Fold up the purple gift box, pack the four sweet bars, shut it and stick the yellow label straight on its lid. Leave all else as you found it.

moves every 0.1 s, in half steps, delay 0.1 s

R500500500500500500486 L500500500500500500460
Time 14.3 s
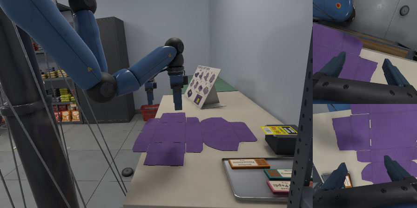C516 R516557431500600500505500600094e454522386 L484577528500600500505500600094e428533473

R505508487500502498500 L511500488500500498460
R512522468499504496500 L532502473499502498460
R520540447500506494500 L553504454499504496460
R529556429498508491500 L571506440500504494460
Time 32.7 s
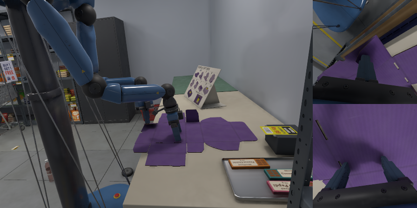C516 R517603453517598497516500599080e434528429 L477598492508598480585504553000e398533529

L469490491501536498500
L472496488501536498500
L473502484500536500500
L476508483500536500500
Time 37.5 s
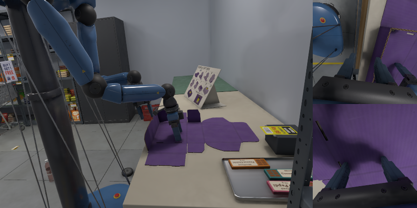C516 R518603454518598497518500598080e435528429 L480586487522597494596477483049e399533531

L472550509
L482572503
L511550499501500498500
L537512494499500496500
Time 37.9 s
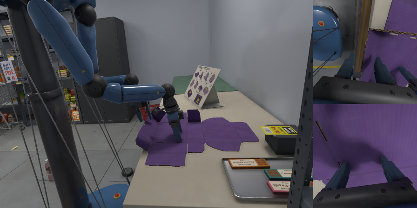C516 R518603454518598497518500598080e435528429 L476593488524597496595476482050e395532533

L550476492
L553454490499500498500
L558456488
L562470489
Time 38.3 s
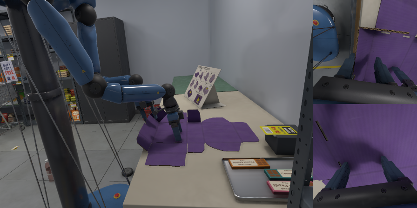C516 R518603454518598497518500598080e435528429 L485590487526596495595473482050e401533530

L557488490
L544506492
L526528495501500504500
L513546498503500511500
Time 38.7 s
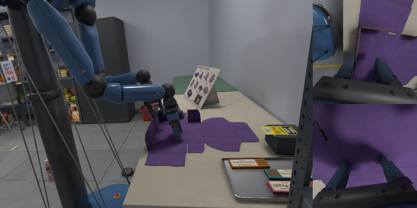C516 R518603454518598497518500598080e435528429 L495586485526596495595473483050e410533524

L508560500505500520500
L506564500505500526500
L509560498505500526500
L507550498503500524500
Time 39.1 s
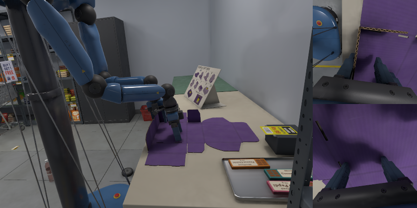C516 R518603454519598497518500598080e435528429 L496598485512599498598488482050e419532520

L504534499502500515500
L504528501
L504524501
hold
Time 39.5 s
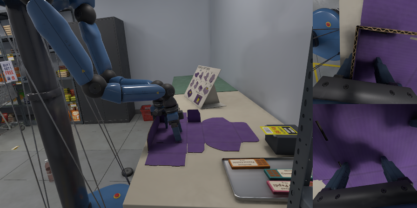C516 R518603454519598497518500598080e435527429 L497604485501600500598499482050e426531517

hold
R491506489501500504460
R485482479501500504460
R477454466501500504460
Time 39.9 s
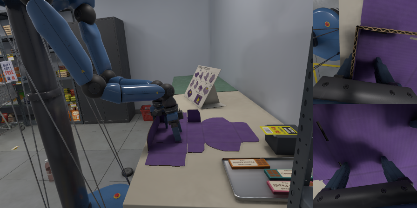C516 R517603453518598497518500598080e434528428 L497604485502600500598498482050e425531518

R462438460501500504500
R440444457500500506500
R427456458500500508460
R420464460500500508460
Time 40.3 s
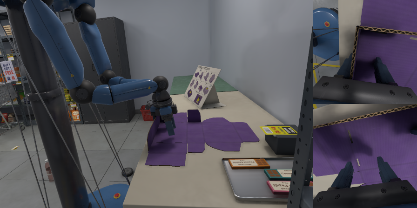C516 R507591445516599498518499598055e422531423 L497604485502600500598498482050e425531518

R418466461500502508460
R417468463500502508500
R416476467502500509500
R415502477
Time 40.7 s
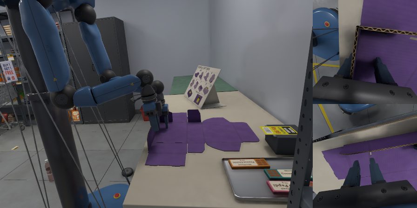C516 R491584438512599498518500598026e406533418 L497604485502600500598498482050e425531518

R422532490500502506500
R453566497
R493584496
R528558483
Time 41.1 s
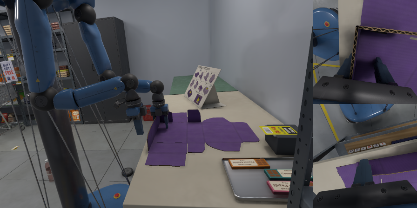C516 R472589434508600499519500598000e391532415 L497604485502600500598498482050e425531518

R554520472
R563504477
R565502490
R567500507
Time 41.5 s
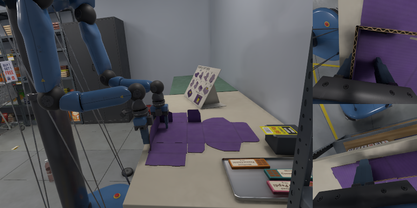C516 R479596430507600499519500598000e398533417 L497604485502600500598498482050e425531518

R566500524
R557502542
R545502553
R530502555
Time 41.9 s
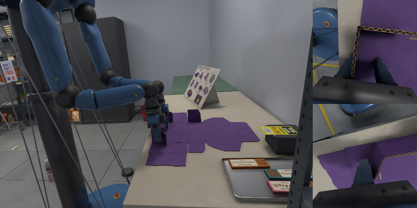C516 R493596434507600498519500598000e412533419 L497604484503600500598497482050e425531518

R518500551
R507500548
R497504547
R490504543
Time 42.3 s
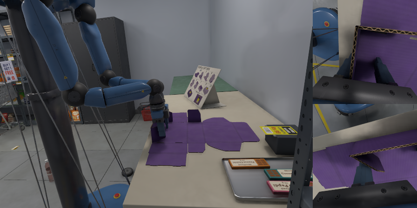C516 R497596445508600498519500598000e417532422 L497604484503600500598497482050e425531518

R485502535
R484502525
R487504517
R493504508
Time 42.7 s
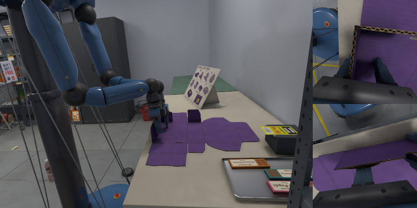C516 R494596453508600498519500598000e416532423 L497604484503600500598497482051e425531518

hold
hold
R518492495
R540482485
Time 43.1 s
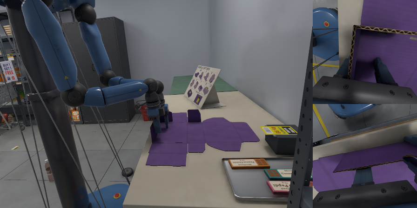C516 R492596454508600498519500598000e416532423 L497604484503600500598497482051e425531518

R566474467
R579472452
R578476440
R573486428
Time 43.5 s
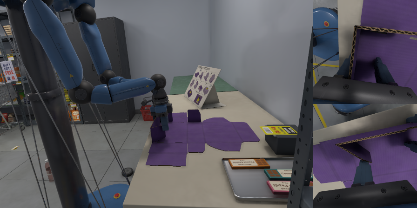C516 R504590448508600499519500598000e424531424 L497604484503600500598497482051e425531518

R567496420499500496500
R562504416497500489500
R555512412496500484500
R551518411495500482500
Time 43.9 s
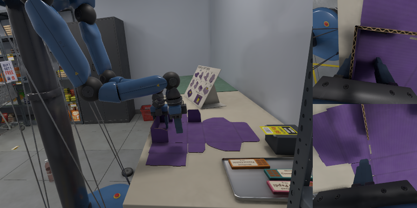C516 R517588433510600499519499598000e433529422 L497604484503600500598497482051e425531518

R551528413495500482500
R550538423496500484500
R539548451497500489500
R527550481
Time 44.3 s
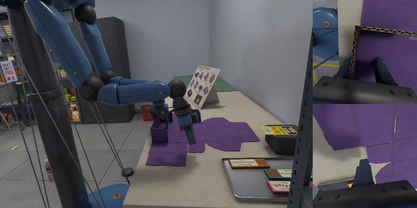C516 R528594412523597496519500598000e436528417 L497604484503600500598497482051e425531518

R513534498
hold
hold
hold
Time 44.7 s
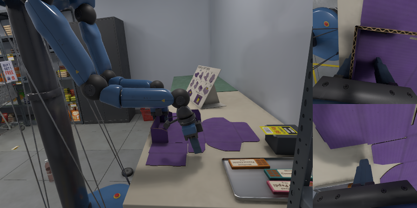C516 R531600409526596495519500598000e439527416 L497604484503600500598497482050e425531518

hold
hold
R506504500
R508508500
R510508501
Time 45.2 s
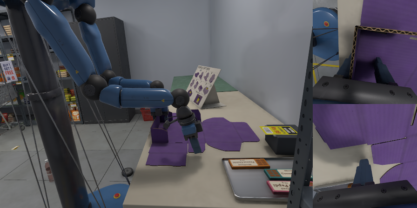C516 R531600409526596495519500598000e439527416 L497604484503600500598497482050e425531518

hold
hold
R504512499
R506520500
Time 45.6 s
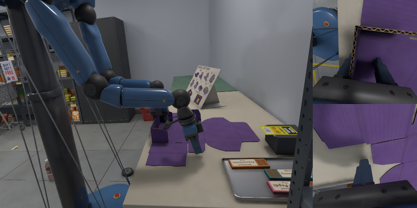C516 R532601410526596495519500598000e440526416 L497604484503600500598497482050e425531518

R508520502
R508514509
R509508517
R510506524
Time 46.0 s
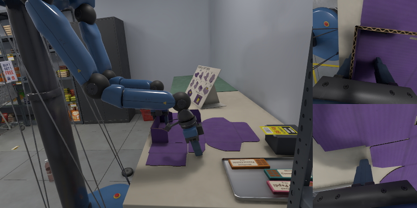C516 R532604411526596495519500598000e441526417 L497604484503600500598497482051e425531518

R508504521
R507500512
R505494510
R504488509
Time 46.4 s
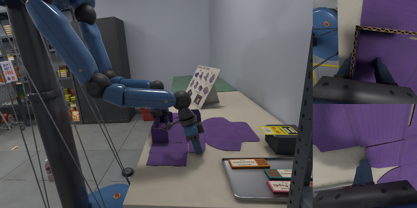C516 R533603413526596494519501598000e442525418 L497604484503600500598497482050e425531518

R503480511
R502476513
R503472518
R504468522503498503500
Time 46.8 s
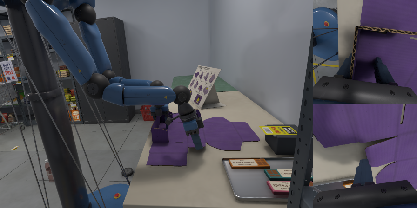C516 R534598414526596494519501598000e441526418 L497604484503600500598497483050e425531518

R506466529
R508468536504498501500
R510474545513496498500
R510484553521492498500
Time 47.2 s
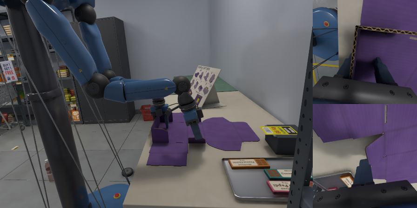C516 R535589420526596496518499598000e441526419 L497604484503600500598497483050e425531518

R503500561515482500500
R497508566504470501500
R502516565498464501500
R509522561496464501500
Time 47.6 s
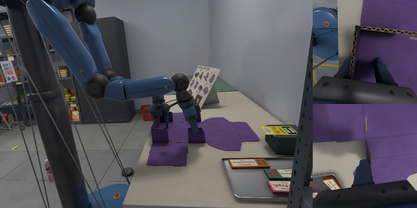C516 R534588433526596508501492600000e440526421 L497604484503600500598497483050e425531518

R513530554495464503500
R512536545495464503500
R511538534496464501500
R508538523498464499500
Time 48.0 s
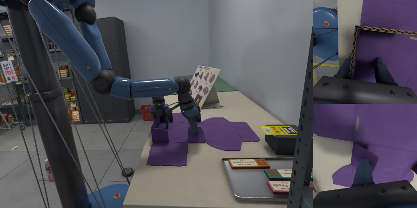C516 R536594443523597510477496597000e445524425 L497604484503600500598497483050e425531518

R506532514498464499500
R506526508496466499500
R505514504498480499500
hold
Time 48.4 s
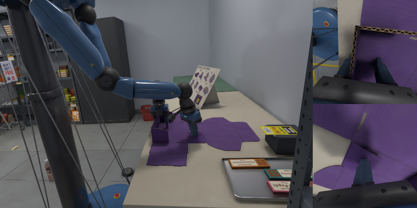C516 R536600447521597514450499587000e449521426 L497604484503600500598497483051e425531518

R504504499
R504506499499500502500
hold
hold
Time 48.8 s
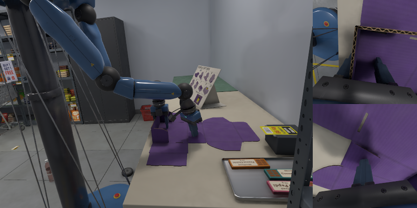C516 R536601447520597514449498586000e450521426 L497604484503600500598497483051e425531518

R504486495498492499540
R502468492494484500540
R501454488489476501540
R502446486487470500540
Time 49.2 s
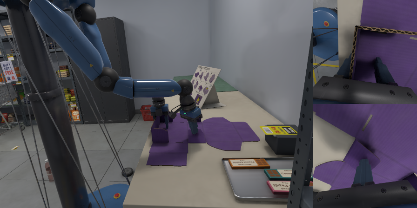C516 R536595446519597512442501582000e449522426 L497604484503600500598497483050e425531518

R503452484487466500540
R503464484487466500540
R501474484487468500540
R501480484487468500540
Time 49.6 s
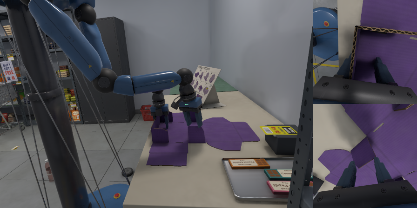C516 R535585442518598507424509564054e447522425 L497604484503600500598497483050e425531518

R501484484487466500533
R501486482487466500500
R501492482487468500500
R503502482487468500500
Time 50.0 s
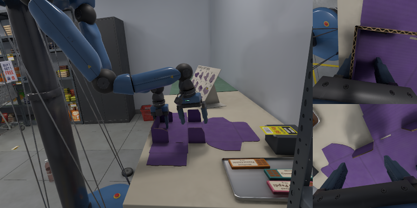C516 R535581439517599502410514542094e447523425 L497604484503600500598497483050e425531518

R504532478487470500500
R507566477490474499500
R509590482494482500500
R510594488496490501500
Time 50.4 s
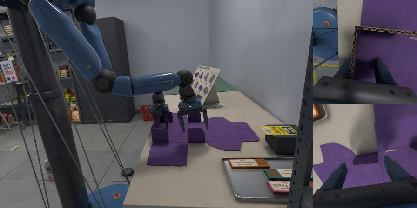C516 R535590434517599498404517520094e447523424 L497604484503600500598497483051e425531518

R499558496
R489516503499500498500
R486492504499500489500
R489486503497500480500
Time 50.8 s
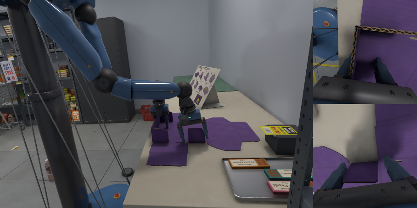C516 R533599434519598496403519517094e447523424 L497604484503600500598497483050e425531518

R486484504497502476500
R482480505495502474500
R471474506497500482500
R462470508499500498500
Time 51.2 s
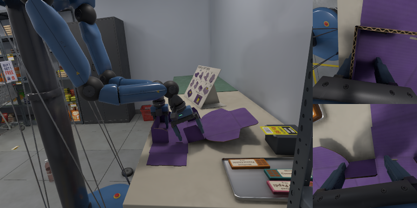C516 R529594434536593493409537517094e433529423 L497604484503600500598497483050e425531518

R455470510502500515500
R447474510506500531500
R445482509507500540500
R450488508507500542500
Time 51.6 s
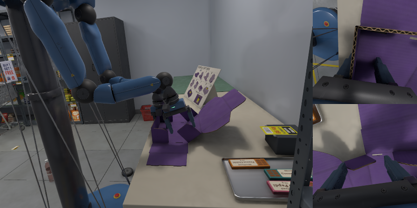C516 R519585436525597495405526517094e427530423 L497604484503600500598497482050e425531518

R454494509508500538500
R458500509505500533500
R465508506504500522500
R474514505503500511464
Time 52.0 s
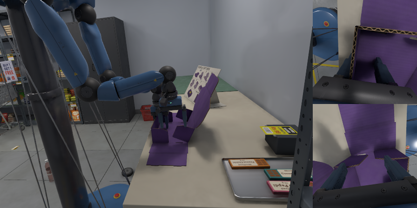C516 R510583438504600499402504517094e430529423 L497604484503600500598497482050e425531518

R482516505
R488516507
R492518506
R497516503
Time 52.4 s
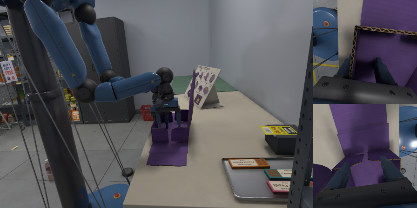C516 R505584439502600500402502517070e427530423 L497604484503600500598497482051e425531518

R502516501
R502518501499500502488
R502520499
R507518498
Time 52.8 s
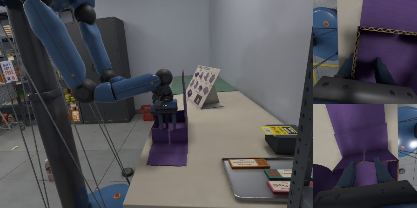C516 R504586439501600500402501517047e427530423 L497604484503600500598497482050e425531517

hold
R506518500
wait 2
R506518500500500500504 L493502502
L489478503
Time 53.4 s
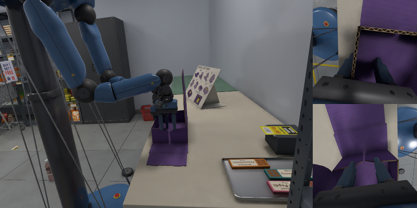C516 R504586439500600500402500517046e427530423 L497604484503600500598497482050e425531517

L489442503
L489418501499498502460
L495410503498486501460
L504414507494472498460
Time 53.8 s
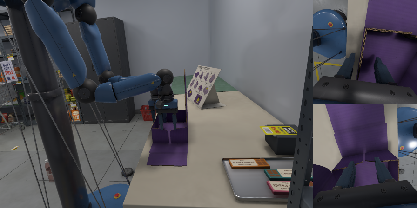C516 R505586439500600500401500517049e427530423 L495595485501600500598499482050e422532519

L515444525493466496500
L524480545493464496500
R502520499 L527496556493464496464
L529496558491464495500
